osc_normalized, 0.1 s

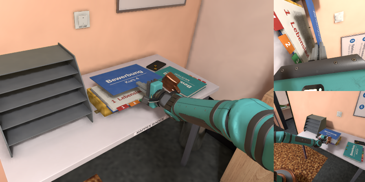R 793 -383 150, 99 -9 -9, 9 -1 100, 3. Base. Camera 270 199 641, 56 -61 -56, -70 -71 8

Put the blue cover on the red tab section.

[0.000, 0.001, -0.028, 0.000, 0.000, 0.000, 0.99, 0.000, 0.000, 0.000]
